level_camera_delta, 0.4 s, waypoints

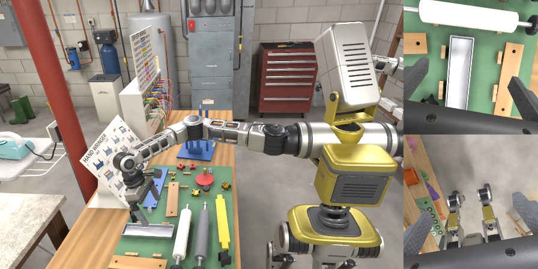R 565 472 1051, 0 100 0, 100 0 -9, 110. L -207 673 633, 29 95 -8, -20 -2 -98, 110. Base. Camera 833, -2 50 86, 100 4 0

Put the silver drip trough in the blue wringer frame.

R500500500 L493504505503489504500 B500500500
